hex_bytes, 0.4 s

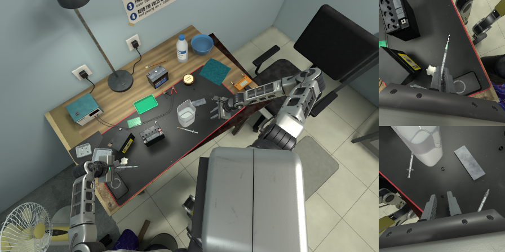R 136 970 420, -50 87 1, 1 0 100, 26. L -327 911 120, 32 93 18, 4 18 -98, 6. Base. Camera 1019, 0 94 34, 100 0 0

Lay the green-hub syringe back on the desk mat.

800800800800800800C2977E945A8173A94F56BF4D800800800
